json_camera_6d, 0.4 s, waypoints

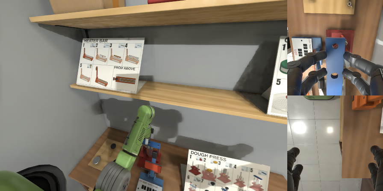R 611 600 227, 0 87 49, 29 -47 83, 126, tips 18 -74 147, 18 74 147, -18 74 147, -18 -74 147. L 14 314 653, 0 87 49, 30 -47 83, 28, tips 18 21 146, 18 -22 146, -18 -22 146, -18 22 146. Base. Camera 868, 0 -87 -49
{"right": {"position": [0.611, 0.600, 0.227], "rotation": [-0.958, -0.142, 0.250, 0.287, -0.471, 0.834], "gripper": 0.126, "thumb": [0.018, -0.074, 0.147], "index": [0.018, 0.074, 0.147], "middle": [-0.018, 0.074, 0.147], "ring": [-0.018, -0.074, 0.147]}, "left": {"position": [0.014, 0.314, 0.653], "rotation": [-0.953, -0.151, 0.262, 0.302, -0.468, 0.831], "gripper": 0.028, "thumb": [0.018, 0.021, 0.146], "index": [0.018, -0.022, 0.146], "middle": [-0.018, -0.022, 0.146], "ring": [-0.018, 0.022, 0.146]}, "base": [0.000, 0.000, 0.000]}

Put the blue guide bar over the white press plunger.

{"right": {"position": [0.611, 0.600, 0.228], "rotation": [-0.958, -0.142, 0.250, 0.287, -0.472, 0.833], "gripper": 0.126, "thumb": [0.018, -0.074, 0.147], "index": [0.018, 0.074, 0.147], "middle": [-0.018, 0.074, 0.147], "ring": [-0.018, -0.074, 0.147]}, "left": {"position": [0.025, 0.308, 0.672], "rotation": [-0.953, -0.150, 0.263, 0.302, -0.469, 0.830], "gripper": 0.013, "thumb": [0.018, 0.001, 0.138], "index": [0.018, 0.006, 0.133], "middle": [-0.018, 0.006, 0.134], "ring": [-0.018, -0.005, 0.135]}, "base": [0.000, 0.000, 0.000]}
